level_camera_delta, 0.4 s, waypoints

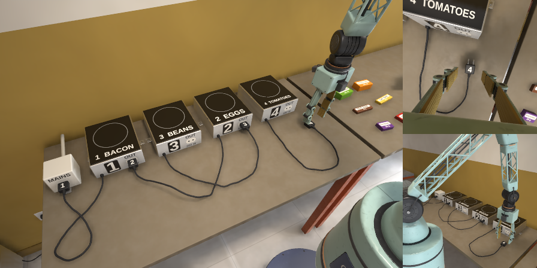R 499 727 800, 0 100 0, 88 0 48, 79. Base. Camera 798, -1 72 69, 100 2 0

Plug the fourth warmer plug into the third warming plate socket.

R500542500500500500475 B500500500
